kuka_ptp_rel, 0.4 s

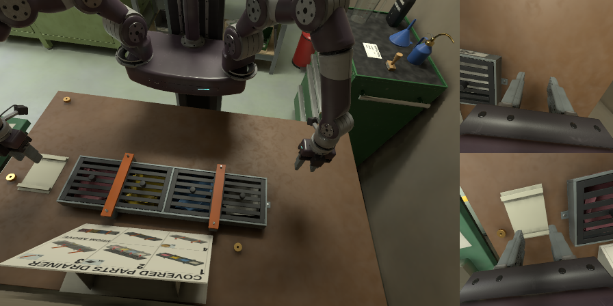R joints 35 35 34 68 0 43 -33, 439 -451 128, 0 1 -100, 4 100 1, 45. L joints 40 29 25 94 0 32 -40, 370 444 146, 0 0 -100, 0 100 0, 42. Torso joints 812. Base. Camera 770 166 812, -53 3 -85, -8 99 8

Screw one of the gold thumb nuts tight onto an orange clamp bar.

R: PTP_REL {A1 4.71, A2 12.32, A3 -6.28, A4 -11.71, A5 -0.35, A6 5.57, A7 -5.56}
